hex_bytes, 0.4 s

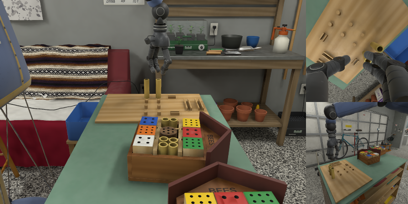R 30 311 1158, -1 100 -1, -60 0 80, 32, tips 0 -28 176, 15 26 178, -15 27 178. Base. Camera 1319, 0 38 92, 100 0 0

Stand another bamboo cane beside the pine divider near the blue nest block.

6D29AD9228007FE7B4C97800800800800800800800800800800800800
